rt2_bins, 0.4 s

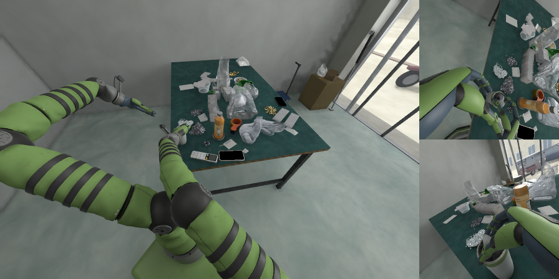R 450 582 127, 36 73 -59, 92 -39 7, 43, tips 16 13 147, 23 71 145, 5 72 144. L 364 654 276, 39 -76 -52, -40 -65 64, 77, tips 15 5 144, 23 -87 144, 6 -87 144. Camera 36 49 742, 55 38 -74, 57 -82 0

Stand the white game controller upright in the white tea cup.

0 128 128 128 128 128 128 150 128 116 128 129 138 130 128 134 130 128 128 128 128 128 128 87 128 128 128 128 128 128 128 128 128
